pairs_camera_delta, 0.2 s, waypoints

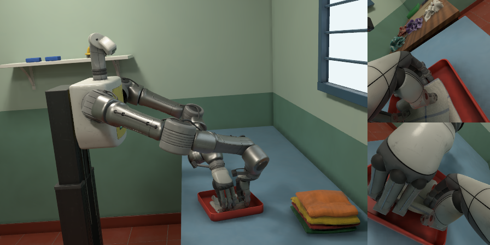R 244 319 1454, 8 98 17, -19 -15 97, 24, tips 15 31 134, 25 71 135, 7 71 135, -12 72 131. L 159 330 1434, 14 98 15, -26 -11 96, 26, tips 15 -29 134, 25 -72 135, 6 -72 135, -12 -73 132. Base. Camera 1482, -7 -97 -22

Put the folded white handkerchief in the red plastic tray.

R: position x=+0 y=-2 z=-2 rotation rx=-5.4 ry=+0.6 rz=-1.2 grip=+5 thumb thumb_x=-1 thumb_y=-4 thumb_z=+0 index index_x=+0 index_y=+4 index_z=+0 middle middle_x=+0 middle_y=+4 middle_z=+0 ring ring_x=+0 ring_y=+4 ring_z=+0 | L: position x=+0 y=-1 z=-1 rotation rx=-5.4 ry=+0.7 rz=-1.2 grip=+5 thumb thumb_x=-1 thumb_y=+4 thumb_z=+0 index index_x=+0 index_y=-4 index_z=+0 middle middle_x=+0 middle_y=-4 middle_z=+0 ring ring_x=+0 ring_y=-4 ring_z=+0 | base forward=+0 left=+0 turn_left=+0.0
